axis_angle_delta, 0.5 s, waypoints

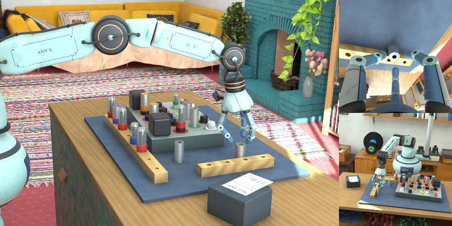R 698 -228 98, 15 -5 -99, 95 -26 16, 46, tips 0 -31 146, 27 16 147, -27 16 147. Base. Camera -72 -1504 646, 37 88 -31, 92 -38 1

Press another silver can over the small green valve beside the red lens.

position: 0.0 0.0 -3.4; rotation: 0.40 -0.55 0.73 0.6; thumb: 0.0 0.0 0.0; index: 0.1 0.1 -0.1; middle: -0.1 0.1 0.0
base: 0.0 0.1 0.0
